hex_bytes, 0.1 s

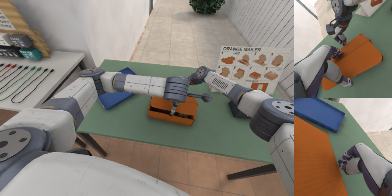R 181 563 511, -17 98 -12, -55 0 83, 0, tips 15 42 123, 21 52 126, 4 51 124, -12 51 121, -27 53 109. L 129 461 342, 0 100 -2, -25 -2 -97, 90, tips 15 6 125, 21 -99 125, 4 -99 126, -13 -99 122, -28 -99 105. Base. Head 24 51. Camera 1409, 0 77 64, 100 0 0

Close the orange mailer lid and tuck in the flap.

800800800800800800FFF80080080080080080080080080080080080080080080080080080080080080015B800800800800800800800800800800800800800800800800800800800800
